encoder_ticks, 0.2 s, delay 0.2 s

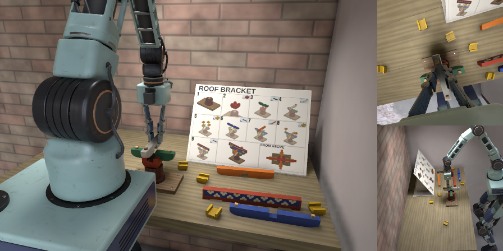R joints 4 26 9 116 -6 38 10, 457 30 162, -1 0 -100, -1 -100 0, 19. Torso joints 373. Base. Camera -363 -284 524, 91 22 -35, 24 -97 0
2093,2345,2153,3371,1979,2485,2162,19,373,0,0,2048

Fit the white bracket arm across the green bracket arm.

2108,2376,2168,3373,1963,2454,2173,11,374,0,0,2048
